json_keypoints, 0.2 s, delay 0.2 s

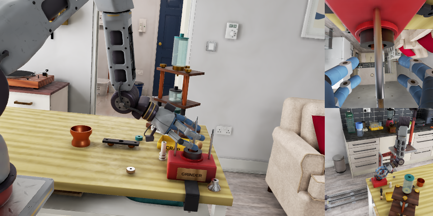R 645 -452 132, 5 -90 -43, 100 5 2, 67, tips 19 -42 146, 18 42 146, -18 42 146, -18 -42 146. Base. Camera -230 -342 454, 96 0 -26, 3 -100 10
{"arm": {"points": [638.7, -344.0, 183.3, 601.3, -454.6, 131.5, 688.6, -450.3, 133.0], "thumb": [18.6, -41.7, 146.3], "index": [18.4, 41.7, 146.5], "middle": [-18.4, 41.8, 146.3], "ring": [-18.4, -41.9, 146.3]}, "base": [0.0, 0.0, 0.000]}

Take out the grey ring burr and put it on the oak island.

{"arm": {"points": [642.6, -343.6, 171.3, 601.8, -453.4, 120.2, 689.7, -451.5, 121.7], "thumb": [18.6, -41.5, 146.3], "index": [18.4, 41.5, 146.5], "middle": [-18.4, 42.2, 146.3], "ring": [-18.4, -42.2, 146.3]}}
